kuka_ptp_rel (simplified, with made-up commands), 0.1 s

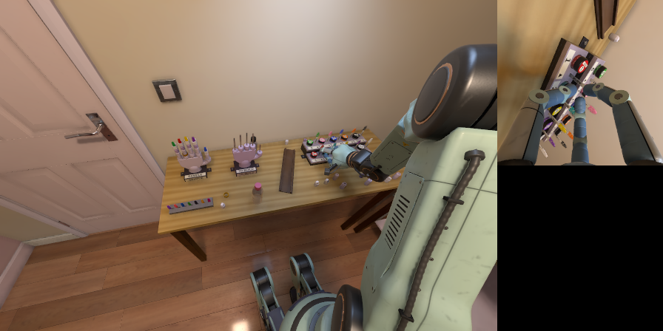R joints 44 20 124 120 44 -144, 472 -292 763, 80 -6 -59, 59 -7 80, 12, tips 0 -14 147, 12 7 147, -12 7 147. Torso joints 63. Base. Camera 83 187 1301, 61 -19 -77, -30 -95 0

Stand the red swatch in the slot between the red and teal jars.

PTP_REL {A1 0.98, A2 -2.09, A3 1.11, A4 -1.95, A5 0.10, A6 1.63}
GRIP(12.9)
